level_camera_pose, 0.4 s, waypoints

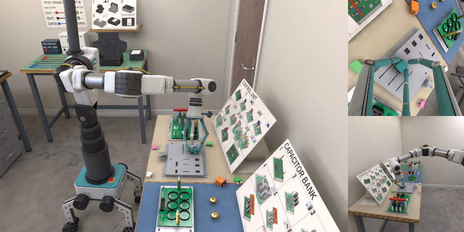R 75 757 974, -8 88 -47, -95 -20 -23, 28, tips 0 -26 200, 11 6 196, -20 12 200. Base. Camera 799, -1 51 86, 100 2 0
R519689494492588453405480477028t500500500i500500500m500500500 B500500500

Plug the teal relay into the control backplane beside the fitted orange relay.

R519686494492588453405480477046t500496500i514508503m495502500
